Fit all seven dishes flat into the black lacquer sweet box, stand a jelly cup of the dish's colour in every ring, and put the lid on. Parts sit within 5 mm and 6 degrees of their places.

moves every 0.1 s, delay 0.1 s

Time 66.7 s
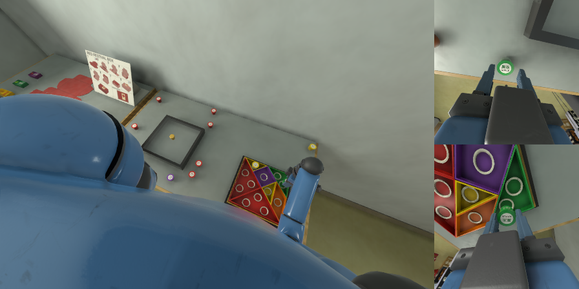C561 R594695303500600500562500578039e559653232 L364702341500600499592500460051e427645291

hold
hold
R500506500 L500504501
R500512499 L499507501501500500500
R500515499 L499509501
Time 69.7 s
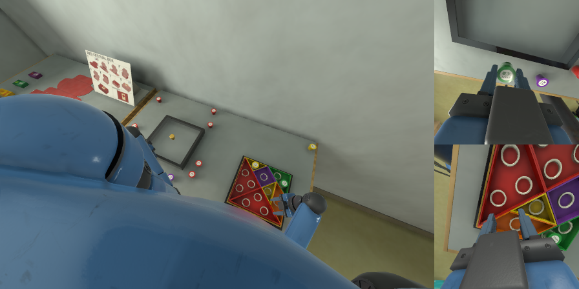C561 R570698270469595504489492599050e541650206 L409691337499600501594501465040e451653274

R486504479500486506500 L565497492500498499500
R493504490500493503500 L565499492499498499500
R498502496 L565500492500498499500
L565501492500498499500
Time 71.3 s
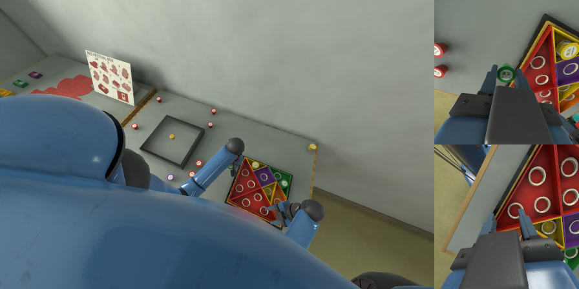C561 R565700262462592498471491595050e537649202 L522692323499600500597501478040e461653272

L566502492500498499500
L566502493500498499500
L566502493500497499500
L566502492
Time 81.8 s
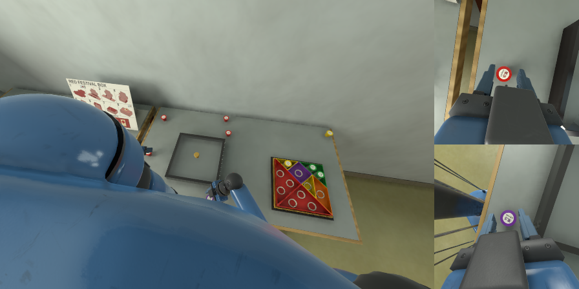C561 R489700282452587486472500596050e556653221 L392698353508587549599500485050e449653273

hold
L500500500
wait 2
R499505500 L499507500
R499510500 L498513500
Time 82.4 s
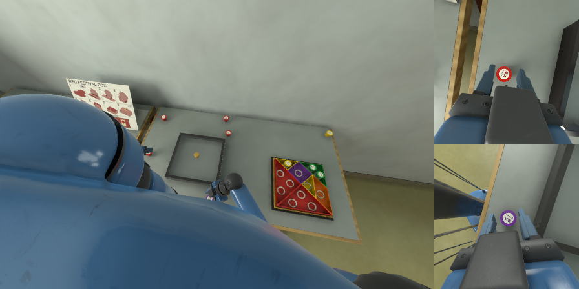C561 R489700282452587486472500596050e556653221 L392698353508587549599500485050e449653273

R499512500 L499515500
R500511500500500500497 L499514499500500500497
R500507500 L500510499
R500504500 L500506500
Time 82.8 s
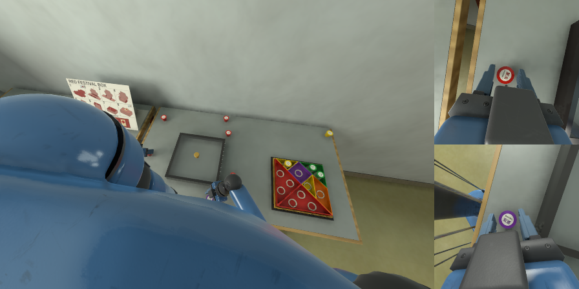C561 R489705282452587486471500596050e556653221 L391704353508587549599499485050e449653273

L500503500500500501497
R500500500500500500497 L500500500500500501497
L500499500500500500497
R500500500500500500497 L500500500500500500497
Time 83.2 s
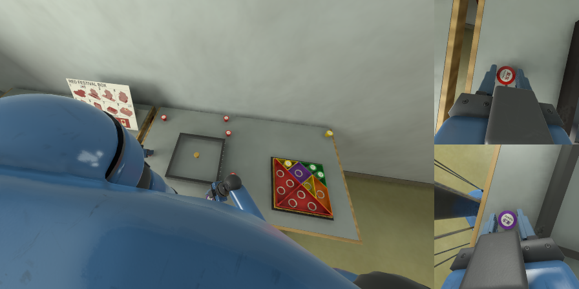C561 R489706282452587486472500596044e556653221 L391706353507587549599500485044e449653273

L500500500500500500497
R500500500500500500497 L500500499500500500497
hold
R500499500 L500499500
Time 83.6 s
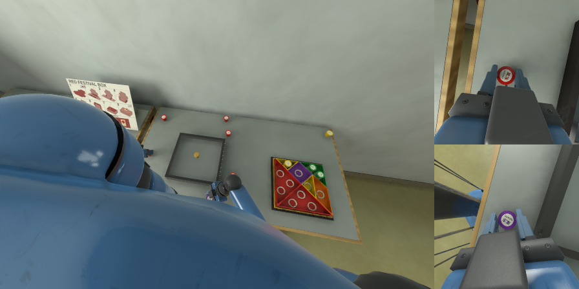C561 R489706282452587486472500596040e556653221 L391706353507587550599500485040e449653273

R500494500 L500495500
R502488500500500500497 L501490501
R508484502 L507486502500501500500
R517482505501501501500 L516483504500503500500
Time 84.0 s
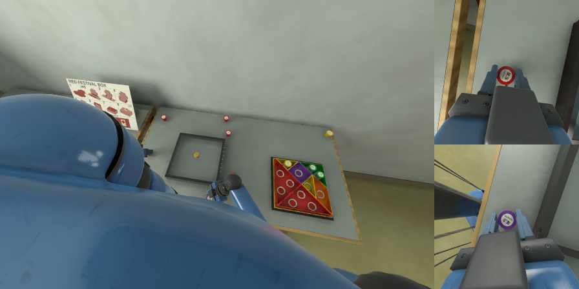C561 R489704282452587486472500596040e556653221 L391704353507587549599500485040e449653273

R531481509502502501500 L529481507500505500500
R543481512502503500500 L541480510500506500500
R553484515503503500500 L550481510500507500500
R559487517504503500500 L555481509500508499500
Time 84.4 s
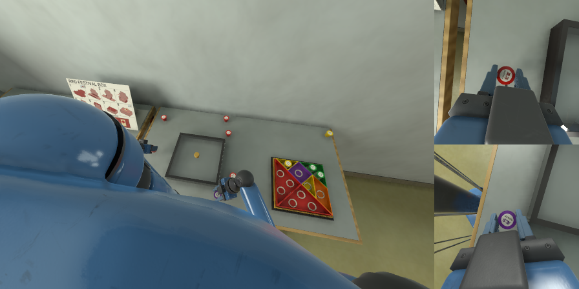C561 R502695286451587489474497597040e557653217 L404696356510587549598500479040e453653271

R560491518503503499500 L558483506500508499500
R560493518503504498500 L558485504501508500500
R561495518503504498500 L559487501501509499500
R561497518503503497500 L560488498500509499500
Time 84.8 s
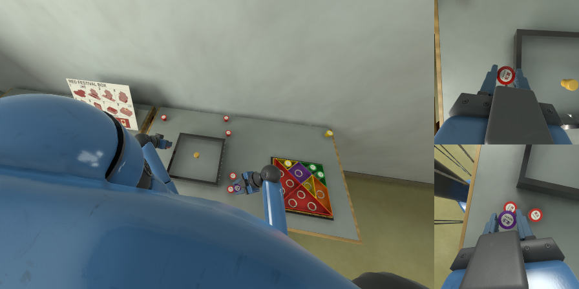C561 R527691294451587497480492598040e554653217 L428689359515587547595501468040e458653264

R561499518503503496500 L561490495500509500500
R562500518504504496500 L562492492500509499500
R562501518503504496500 L562495489500509499500
R562502518503503496500 L561497487500508499500
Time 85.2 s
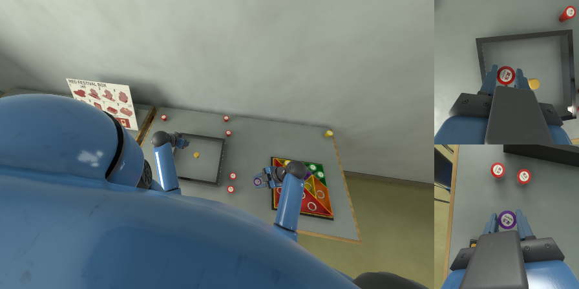C561 R554690302454589504485488598040e555653225 L455684357522587545589500455040e459652255

R562503518502503496500 L553499487500507499500
R562503518501504497500 L542500489500506499500
R562503518499504498500 L526501493500504499500
R562504517497504499500 L513501496
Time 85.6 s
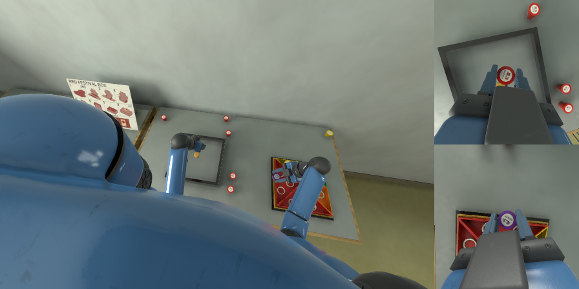C561 R581691309458590509489486598040e564652238 L478683352527587542584500446040e454651250

R561504517496504500500 L505501499
R560503516497503501500 L502500500
R551502514497503502500
R540502511496502502500
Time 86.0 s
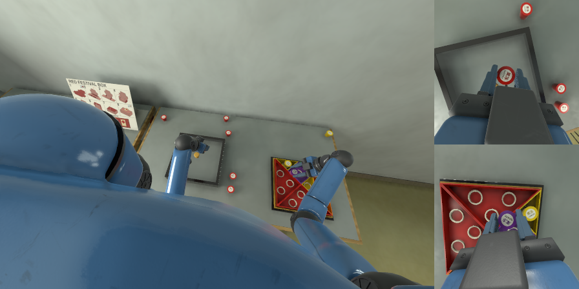C561 R608693316457590506494490599040e580644252 L482684351528587542584499445040e453651250

R524502506494501504500
R511501502493501506500
R503500500495501504500
hold
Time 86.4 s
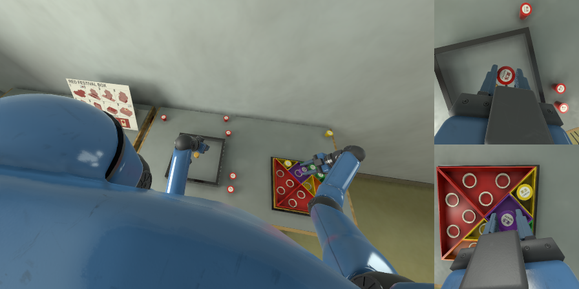C561 R619694319451587500497499600040e592635262 L482684351528587542584499445040e453651250

hold
hold
hold
hold
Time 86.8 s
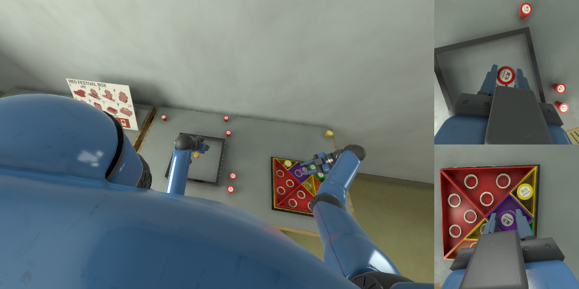C561 R619694319450587499498500600040e593634263 L482684351528587542584499445040e453651250

R500506500
R500512500
R500514500
R500514500
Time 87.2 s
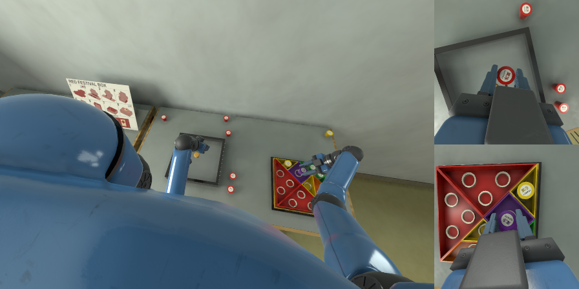C561 R619697319450587499498500600040e593634263 L482684351528587542584499445040e453651250

R500513500
R500510500
R500506500
R500503500501500500510
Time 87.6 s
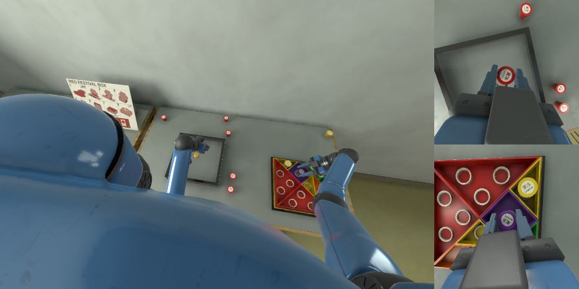C561 R619702319450587499498500600040e594633264 L482684351528587542584499445040e453651250

hold
hold
R500500500
hold
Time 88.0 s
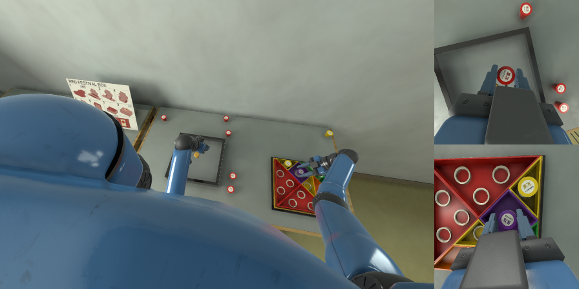C561 R619703319450587499498499600049e595633264 L482684351528587542584499445040e453651250

hold
R500498500
R500491500
R498485500
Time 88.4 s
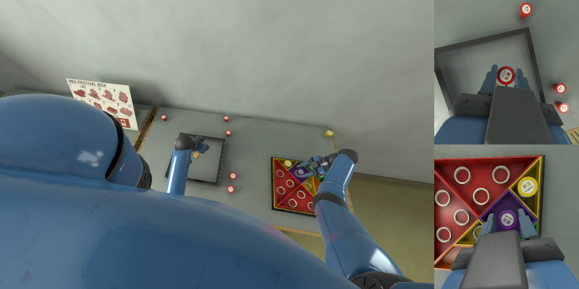C561 R619702319450587499498499600050e594633264 L482684351528587542584499445040e453651250

R491485499500500499500
R482488498500500497500
R467492498500500495500
R453496497500500493500
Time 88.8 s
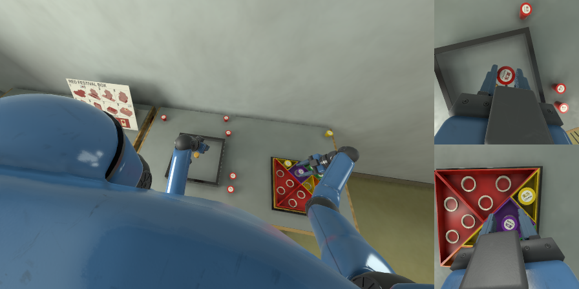C561 R614696319453588500498499600050e589637261 L482684351528587542584499445040e453651250

R443499496500500492500
R438500496500500491500
R436502496500500490500
R436504497500500490500
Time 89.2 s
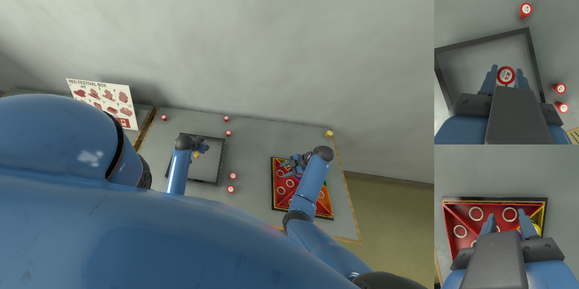C561 R589696318466594500498500600050e571647250 L482684351528587542584499445040e453651250

R436505497500500491500
R436506496500500491500
R436506496500500491500
R436506497500500491500
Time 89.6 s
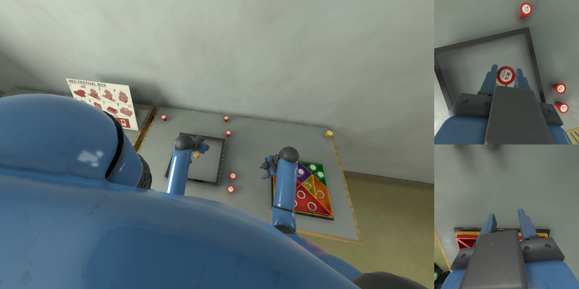C561 R560698316481598499498500600050e558652239 L482684351528587542584499445040e453651250

R436506497501500491500
R438506497501500491500
R447505497500500493500
R458504498500500495500
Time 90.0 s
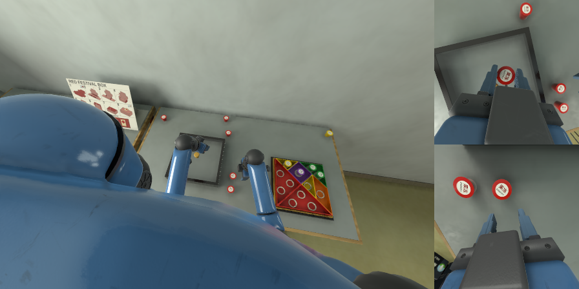C561 R533701314495600501497499600050e552652236 L482684351528587542584499445040e453651250

R474504499500500497500
R487503500
R495501500500500500500
hold
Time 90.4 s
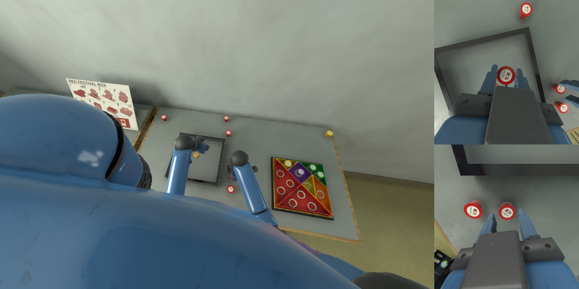C561 R523702314500600501498499600050e549652238 L482684351528587542584499445040e453651250

hold
hold
hold
R500505501
R500510501499499500500
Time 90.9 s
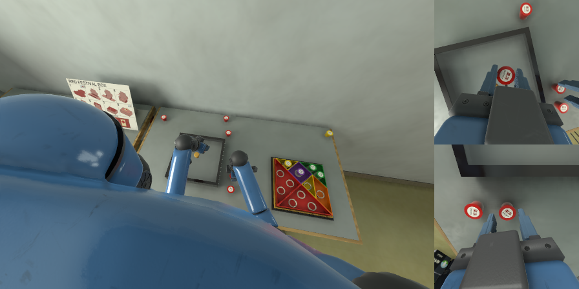C561 R523702314500600501498499600050e549652238 L482684351528587542584499445040e453651250

R500511501
R500510501500500500497
R500507500
R500504499
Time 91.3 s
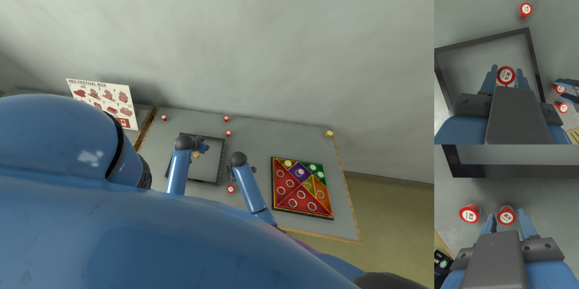C561 R523707314500600500497500600050e549652239 L482684351528587542584499445040e453651250

hold
R500500500
R500500500500500500497
hold
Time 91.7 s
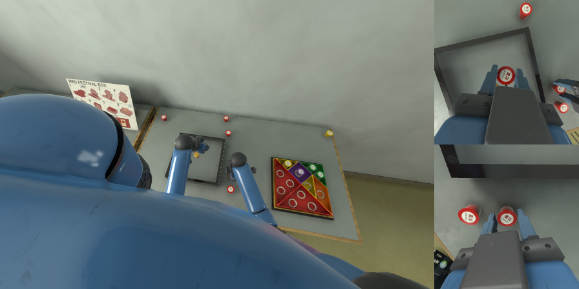C561 R523708314500600500497500600044e549652239 L482684351528587542584499445040e453651250

R500500500500500500497
hold
R500499500500500500497
hold
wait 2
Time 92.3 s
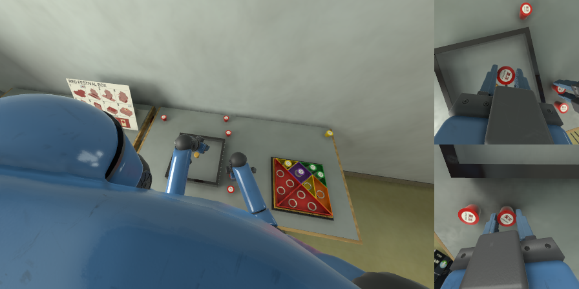C561 R523708314500600500497500600040e549652239 L482684351528587542584499445040e453651250

R500496500
R501492499 L501499500
R508490496 L508499498
R517489491 L518499495
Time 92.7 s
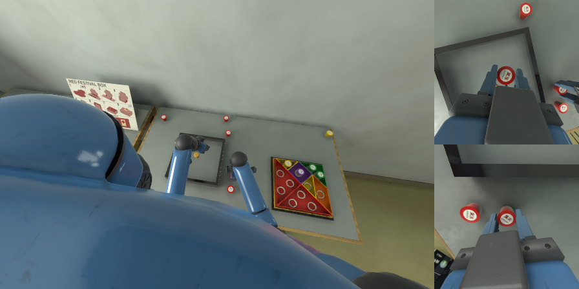C561 R524706314500600500497500600040e549652238 L482684351528587542584499445040e453651250

R530488483 L533499490
R543488476 L547499486
R553488471 L557499483
R557489468 L563499482500501500500
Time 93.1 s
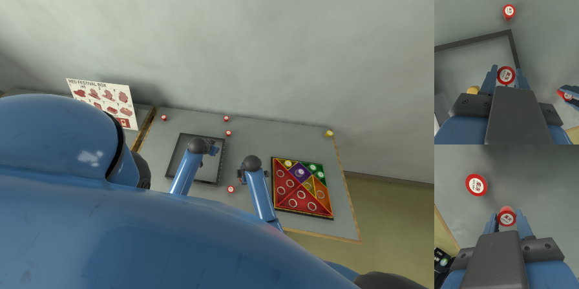C561 R539700306500600500497500600040e553653230 L499683346528587542584500445040e449651251

R559491467 L565501482
R559493468 L565502482500500500500
R560494468 L565502482
R560495467 L565503482
